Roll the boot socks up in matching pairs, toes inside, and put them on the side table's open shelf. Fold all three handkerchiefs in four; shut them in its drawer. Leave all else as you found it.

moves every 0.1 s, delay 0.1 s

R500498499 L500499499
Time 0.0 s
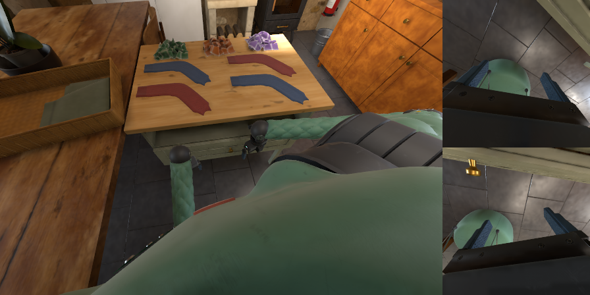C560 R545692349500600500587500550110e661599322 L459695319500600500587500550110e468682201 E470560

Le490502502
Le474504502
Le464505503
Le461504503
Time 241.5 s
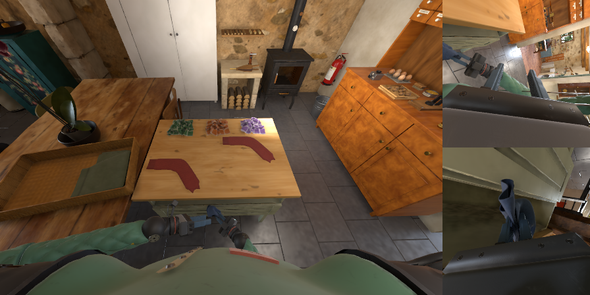C550 R494752321434521572439542433013e578677184 L487681295591535524542423452051e326623241 E500550

R501500510
R501500515e507506517
R501500519e508506521
R503501521e504506521
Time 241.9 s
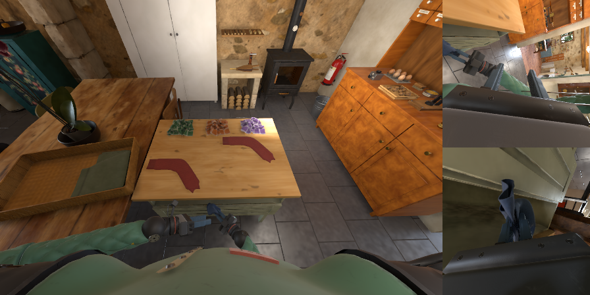C550 R494752327434520573439542433013e581679191 L487681295591535524542423452051e326623241 E500550

R502500522500500500500e501506520
R502500522e501506521
R502500522e501505521
R502500521e500505521
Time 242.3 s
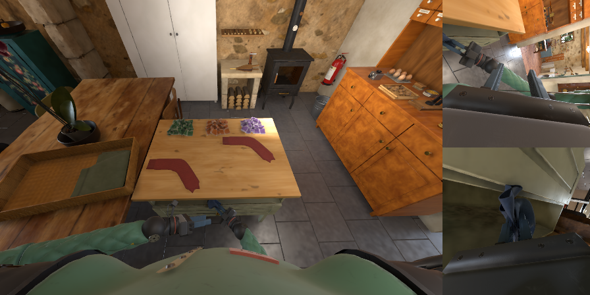C550 R495753336434521572439542432013e582682199 L487681295591535524542423452051e326623240 E500550

R502500522e500505521
R503500522e500505521
R504500521e501504520
R505500521e501504520
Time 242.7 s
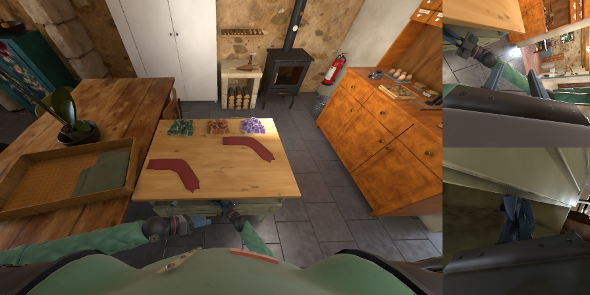C550 R495753345434521572439542432013e582683206 L487681295591535524542423452051e326623240 E500550

R506500521e501503520
R507499522e501503520
R508500521e501502520
R508500521e501502520
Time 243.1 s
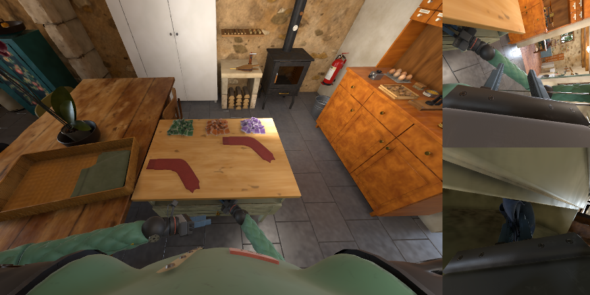C550 R498754355434521572439542432013e584685217 L487681295591535524542423452051e326623240 E500550

R507499520e501502519
R507499521e501502520
R507499518e500501518
R507499516e499501516
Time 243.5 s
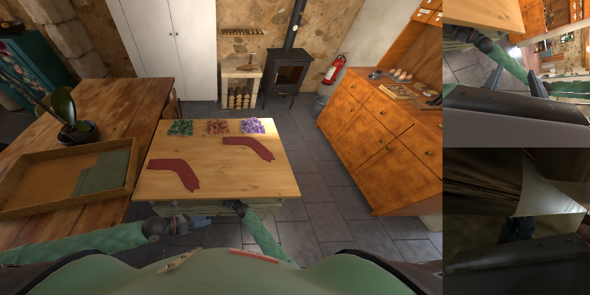C550 R500754363434521572439541432013e585685222 L487680294591535524542423452051e326622240 E500550

R505500511e499501511
R503499506e498501507
R501498502e498500504
R501498500e498500502
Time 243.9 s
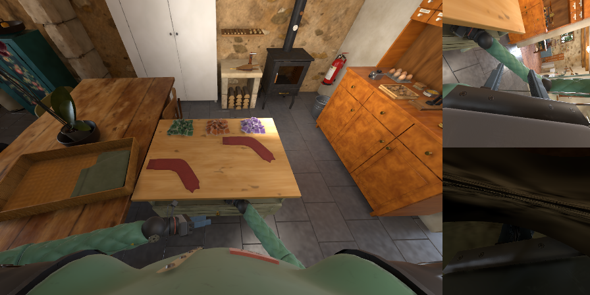C550 R502754368434521572439542432013e586685227 L487681294591535524542423452051e326622240 E500550

R501499500e498501501
Re497501501
hold
hold
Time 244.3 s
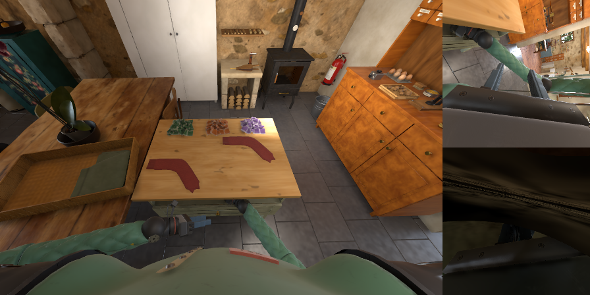C550 R502754369434521572439542432013e586685227 L487680294591535524542423452051e326623240 E500550

R501499499499501501500
R501499500497501503500
R502498501495502505500
R503498501494503507500
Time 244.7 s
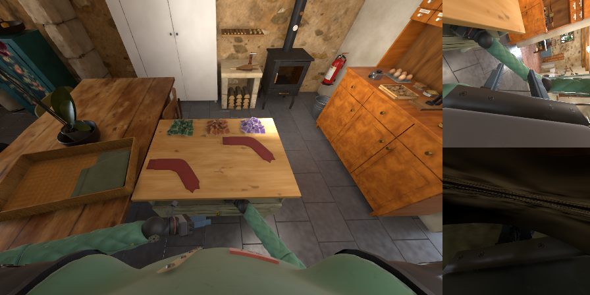C550 R503754369434521572437536431013e587685228 L487681294591535524542423452051e326622240 E500550

R503499501492503510500
R503500502490503511500
R503500502489504511500
R504499502489504511500
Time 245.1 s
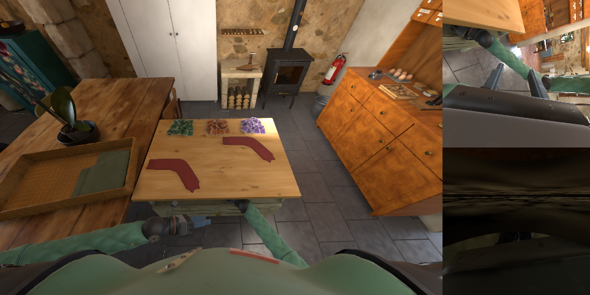C550 R504755370434522572430516431013e589685230 L487681294591535524542423452051e326622240 E500550

R504499502489504511500
R503499502489504512500
R503500502490503512500
R504500502490503511490e503499506
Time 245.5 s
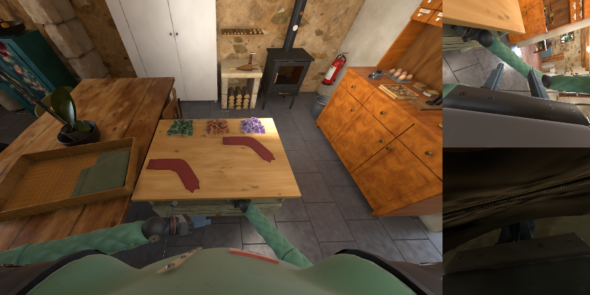C550 R505755371434522572425493434013e592684233 L487681294591535524542423452051e325622240 E500550

R504499502489503511500e501500504
R503499501489504511500e502500504
R503499501490504510500e501500504
R503499501492503509500
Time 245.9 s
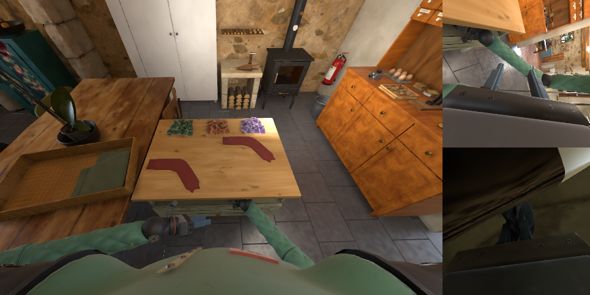C550 R506755372434523572425472440012e593684233 L487680294591535524542423452051e325622240 E500550

R502499501494502506500e498500503
R501499501496501504500
hold
hold
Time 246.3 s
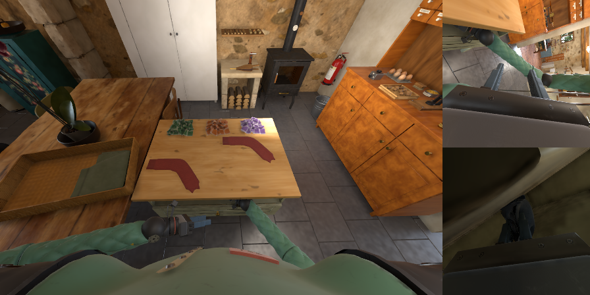C550 R506755372434523572426464443012e593684234 L487681294591535524542423452051e325622240 E500550

hold
R501499499500501501513
R502499499500501501528
hold
R501498500
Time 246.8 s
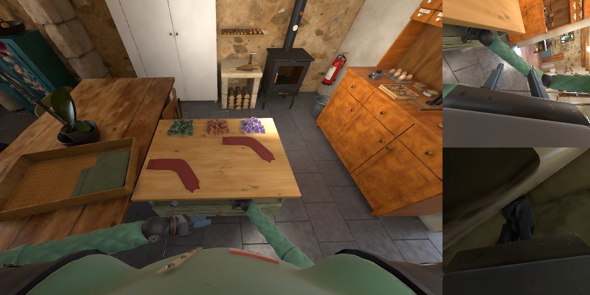C550 R507755372434522572426464444035e593684233 L487681294591535524542423452051e325622240 E500550

hold
R500499500500500500512
hold
R501498499
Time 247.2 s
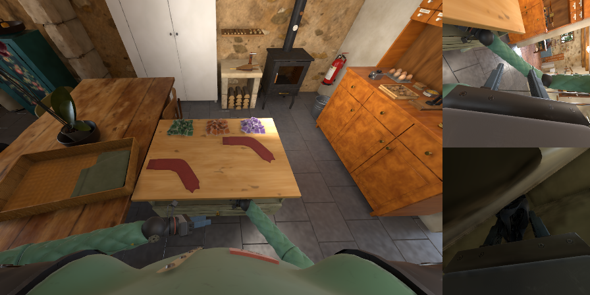C550 R506755372434523572426463444052e592684233 L487681294591535524542423452051e325622240 E500550

R501498499
hold
R502499497
R505498495
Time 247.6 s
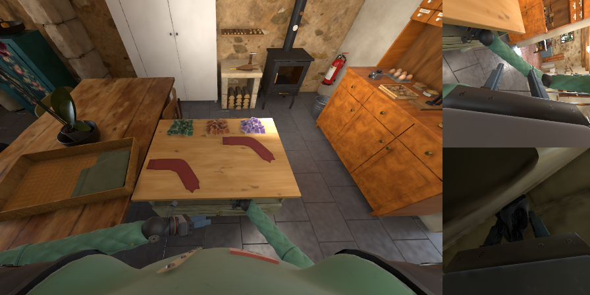C550 R507755372434523572426463444052e593684233 L487681294591535524542423452051e325622240 E500550

R507498492
R509497490
R511497488
R512497487
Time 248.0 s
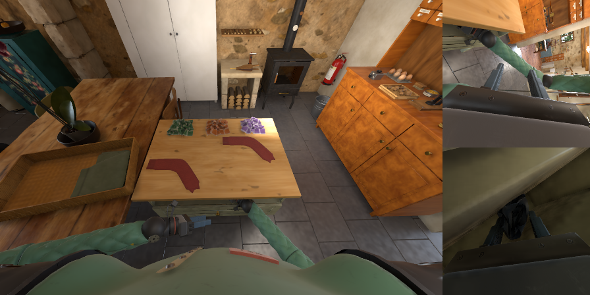C550 R510755368435523572426463444052e596683229 L487681294591535524542423452051e325622240 E500550

R513497486
R513497485
R513497485
R513497486
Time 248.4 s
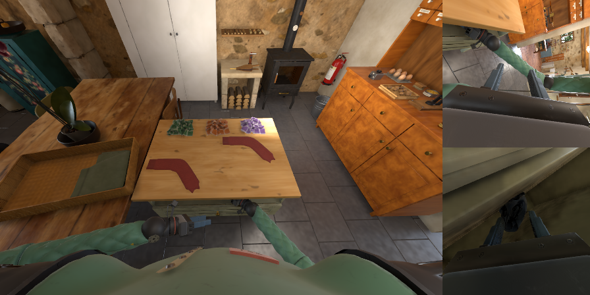C550 R515754363434523572426463444052e599682225 L487681294591535524542423452051e325622240 E500550

R511497488
R509497491
R506499493
R504499495
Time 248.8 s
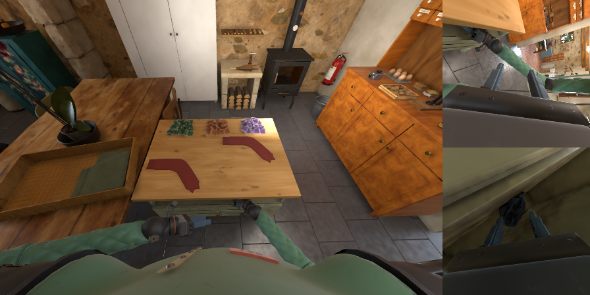C550 R519753358435523572426463444052e603680219 L487681295591535524542423452051e325622240 E500550

R502498498
hold
hold
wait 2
L501498501499499499500
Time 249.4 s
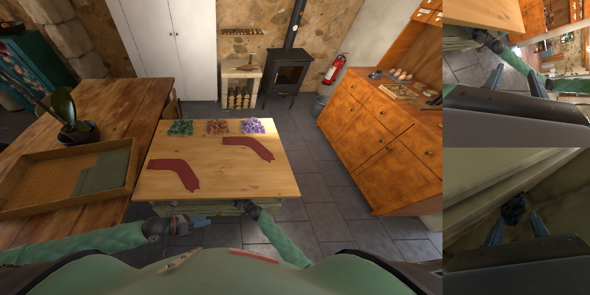C550 R520753358434523572426463444052e603680218 L487681294591535524542423452051e325622240 E500550

L501497503497498498500
L501496506495497497500
L501495509494495496500
L501495512492494494500
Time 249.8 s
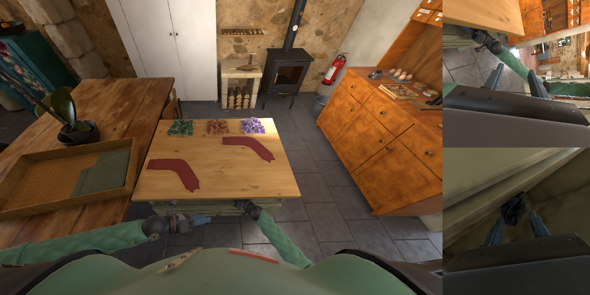C550 R520753358434523572426463444052e603680218 L487680297591532526541418460051e326623240 E500550

L500494515489492493500
L499492520487491491500
L498492522486490490500
L496491527485489488500
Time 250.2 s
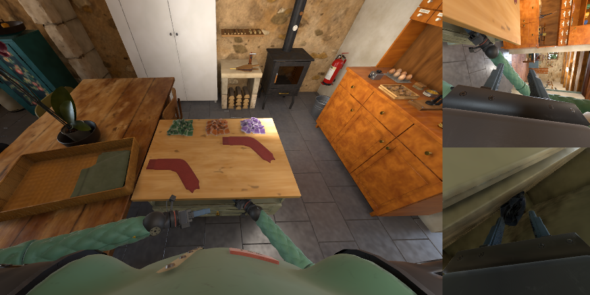C550 R520753358434523572426463444052e603680219 L486677305591527531535409478051e326623241 E500550

L496490528483487486500
L493488534481486485500
L491488536479485483500
L488488541478484481500
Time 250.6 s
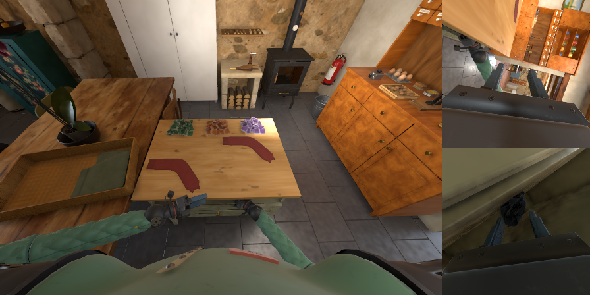C550 R520753358434523572426463444052e603680218 L482673321588517545512402514051e327624245 E500550

L486489542478483480500
L482488546477482478500
L478488548476481476500e504506504
L475490550476480475500e504505507
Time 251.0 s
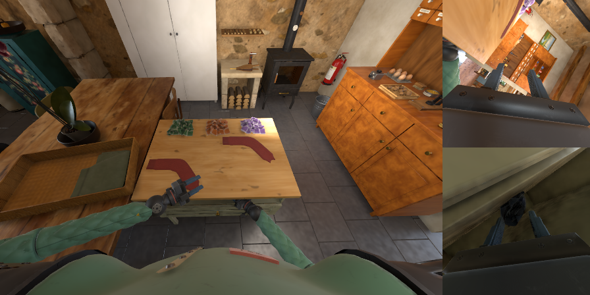C550 R520753358434523572426463444052e603680218 L475668341578508562473415545051e328626247 E500550

L471492551476479473500e505506507
L466492554476477470500e505506508
L461495553476476468500e505506508
L459497550477477468500e505505508
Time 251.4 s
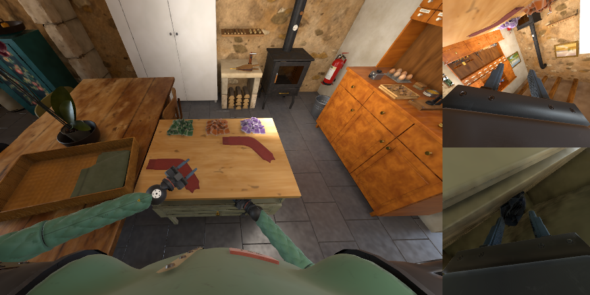C550 R520753357434523572426463444052e603680218 L462666361561505579433450554051e329627249 E500550

L455500549478476467500e505505508
L452502547479474465500e505505509
L450505543480473464500e506505510
L450508537481473464500e505505510
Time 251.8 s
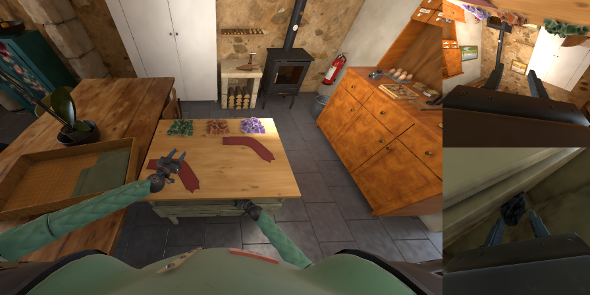C550 R520753357434523572426463444052e603680218 L442667382532510594406509532051e331629252 E500550

L449510533482472463500e505505510
L450513528484471463500e506505510
L451514523485470464500e507505511
L454516518486469465500e506505511
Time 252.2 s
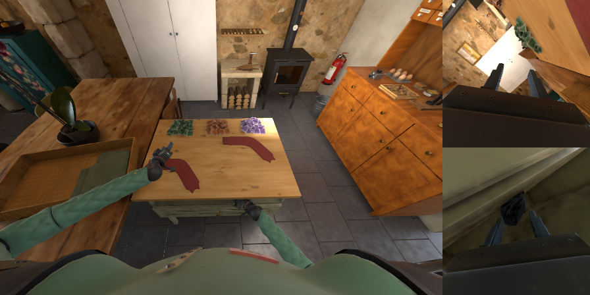C550 R520753357434523572426463444052e603680218 L418673397499528596427566479051e333630256 E500550

L457518513486468465500e506505512
L462518507487469467500e506504511
L465518503488468467500e506504511
L471517499489469470500e506504511
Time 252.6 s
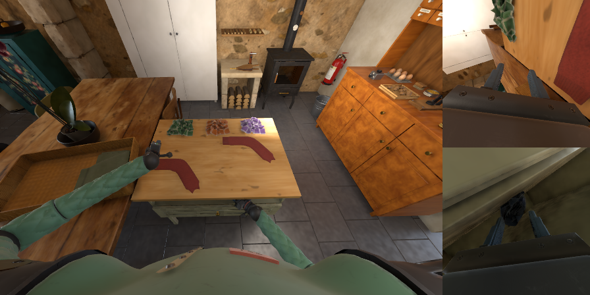C550 R520753357434523572426463444052e603680218 L402681402479550584478581446051e335631259 E500550

L476516496489469472500e506504511
L481515493489470474500e506504511
L485513491489470475500e505503511
L489510489490472478500e505503511
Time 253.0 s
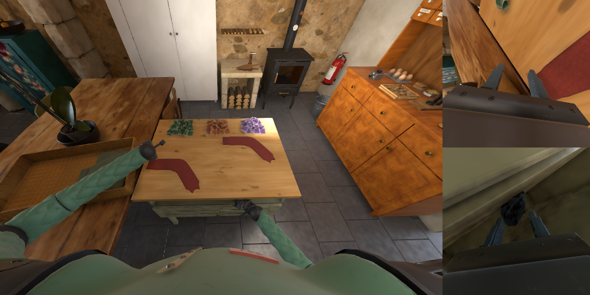C550 R520753357434523572426463444052e603680217 L392688400471573562538568438051e336632263 E500550

L493508488490472479500e505503510
L497507487489474481500e506503510
L500504487489476482500e506502510
L502501488490477484500e505502509
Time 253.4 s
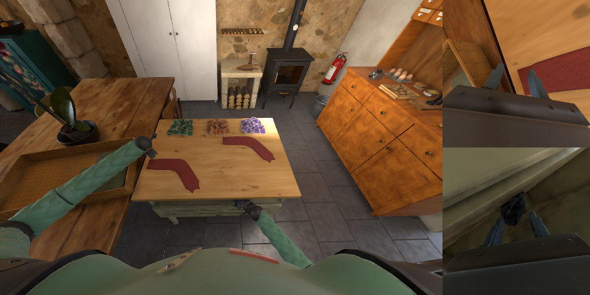C550 R520753357434523572426463444052e603680217 L389693394477591535582537456051e338633266 E500550

L502499488490479487500e505503509
L504497488490481488500e505503509
L505497489491483489500e504502508
L505496490491485490500e504502507
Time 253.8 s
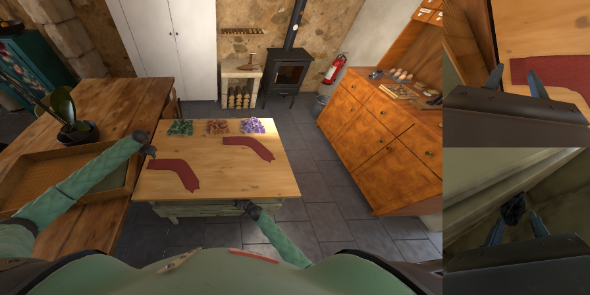C550 R520753357434523572426463444052e603680217 L391693390488598516596516479051e339633269 E500550

L505495491492487492500e505502507
L506494492493489493500e504502507
L505495494494491494500e504502506
L504495495495493496500e504502506
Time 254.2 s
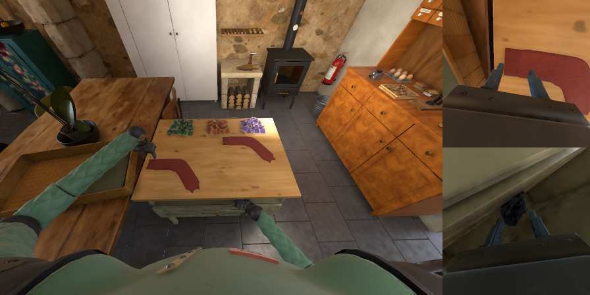C550 R520753357434523572426463444052e603680217 L392691387497600504600504494051e340634270 E500550

L503495496496494497500e503501505
L503497496497496498500
L502497497499498499500
hold
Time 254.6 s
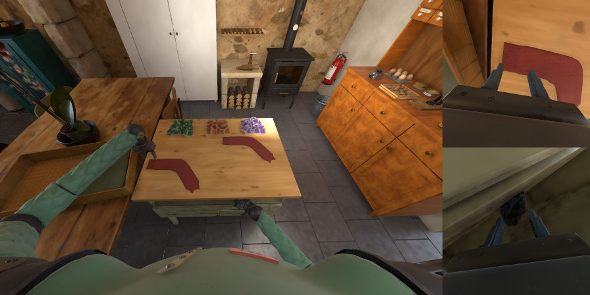C550 R520753357434523572426463444052e603680217 L393690385500600500600500501051e340634271 E500550

hold
R501499498
R503499495
R506498491501499500497
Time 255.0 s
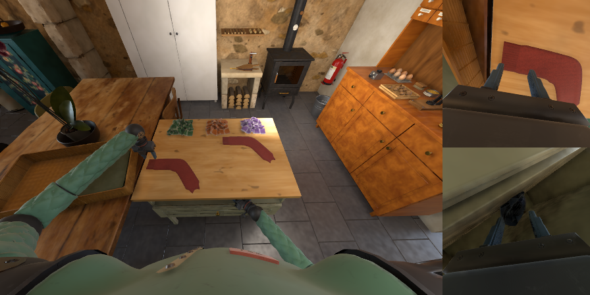C550 R520753356434523572426463444052e604680216 L393690385500600500600500501051e340634271 E500550

R511497483502499498500
R516497475503498497500e511493482
R521497469505497497500e513491476
R524496465505497497497
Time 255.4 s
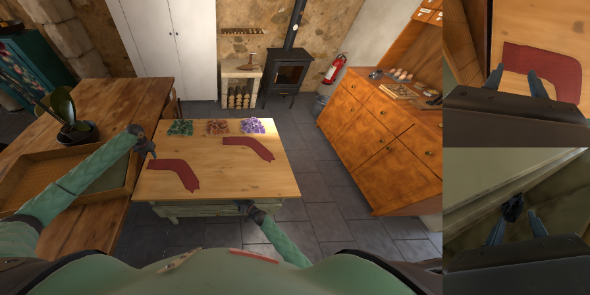C550 R527752347433522571426469440049e608677208 L393690385500600500600500501051e340634271 E500550

R523495463505496496500
R522493464505496496500
R521489464506495496500
R518485465506494496497
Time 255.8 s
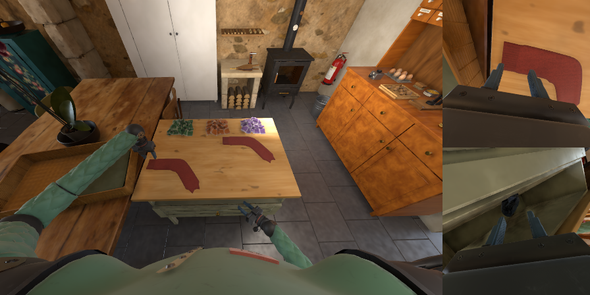C550 R536749331430521568428478434046e614671195 L393690386500600500600500501051e340634271 E500550

R517480466506493496500
R514475467507492496500
R512471470507492495500e530477484
R510468470507492495497e534475487
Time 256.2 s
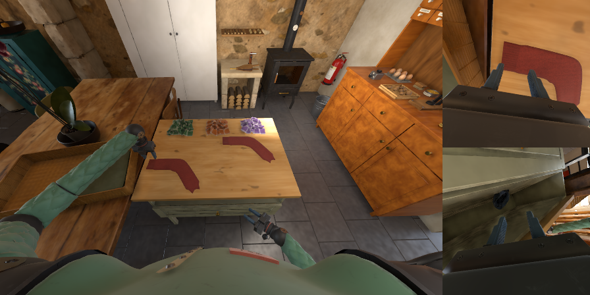C550 R542739317425521562435490425043e626662185 L393690386500600500600500501051e340634271 E500550

R507465474506492496500e534475491
R504464479504492497500e532476496
R502461484503493498500e533475501
R500460488502494498500e533476506
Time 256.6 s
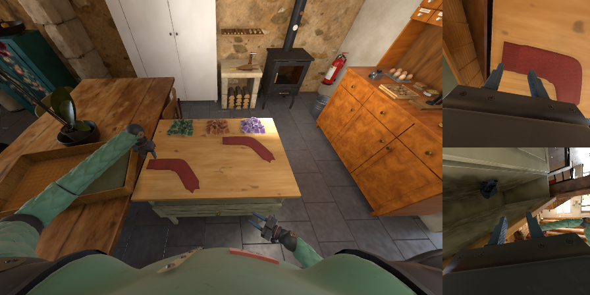C550 R543724308419521555443499418040e640650182 L393690386500600500600500501051e340634272 E500550

R497457493501495499500e535476512
R495456495500495500500e535476518
R494457497500495500500
R494456498500496499500
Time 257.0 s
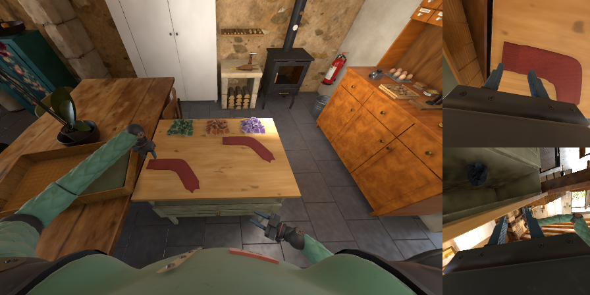C550 R541706306416523549450500414040e655639188 L393690386500600500600500501051e340634271 E500550

R492456499500495499500
R490456500500494500500
R487458502499494500500
R485459503500494500500
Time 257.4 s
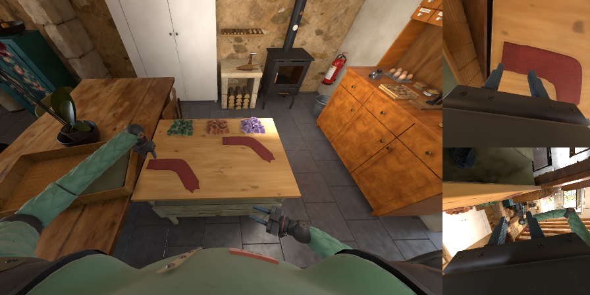C550 R536687306413524542456500410040e670628203 L393690386500600500600500501051e340634271 E500550

R484459505500493500500
R483459505500493501500e518483549
R485464506500493501500e512487542
R487470504501494500500
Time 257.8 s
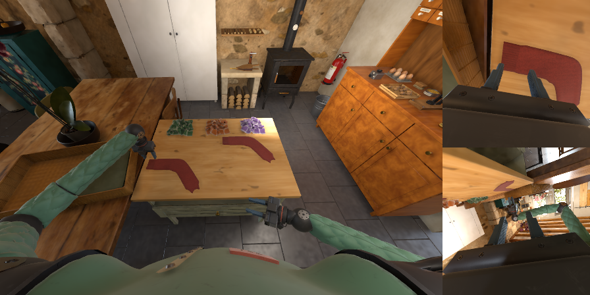C550 R529671309409524533465499406040e678619222 L393690385500600500600500501051e339634271 E500550

R491478502501496500500
R494486500 L500499499
R498494500500499500500
R500497499500499500500
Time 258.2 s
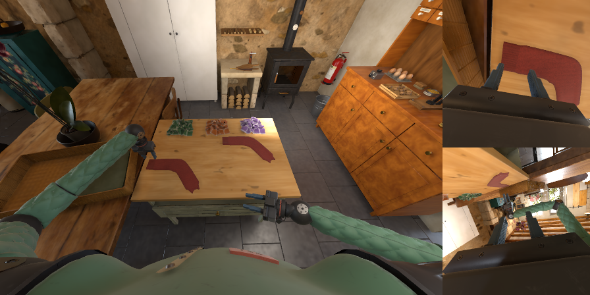C550 R527665309408524530469500405040e681616230 L393690385500600500600500501051e339634271 E500550

hold
R500499499
hold
R497500500501499500500
R493500500502497499500 L500499499500500500497
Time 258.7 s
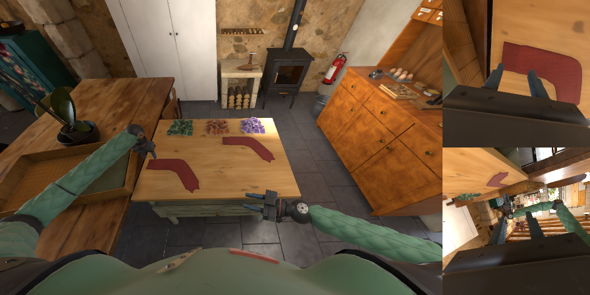C550 R527665310408524530469500405040e681616231 L393690385500600500600500501051e339634271 E500550

R486500501503493498500 L500500499
R480500503504490497500 L500501500
R474501504506489497500 L500502500
R472501504507487496500 L499502499
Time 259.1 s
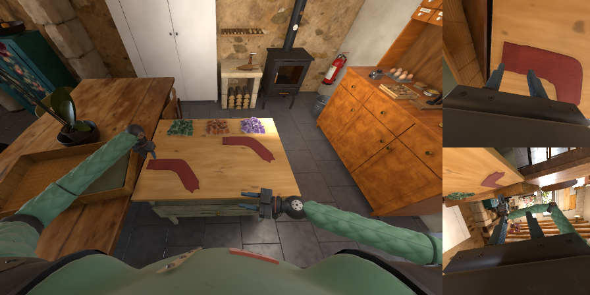C550 R521665311406525522478505403040e679618240 L393691386500600500600500501048e340634271 E500550

R470502504506486495500 L499501498
R471503505506486494500 L499501499
R472504506506487493500 L500501499
R472504508506488492500 L500501499
